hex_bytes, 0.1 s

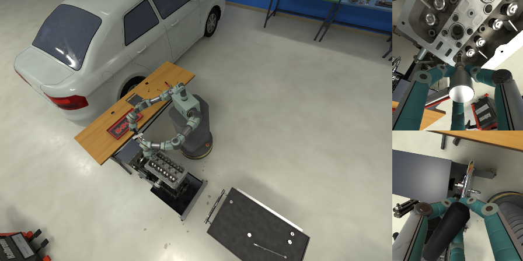R -833 1551 916, -22 97 -12, 80 25 55, 5, tips 0 -10 147, 9 5 147, -9 5 147. L -596 1524 580, -10 98 -14, 57 -6 -82, 15, tips 0 21 146, 12 -5 145, -12 -6 145. Base. Camera 2515, -7 87 49, 100 9 0

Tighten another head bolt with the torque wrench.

7FA7FD815800800800FE180080D7FE800800800800800800800800816800800800D18800800800800800800800800800800800800
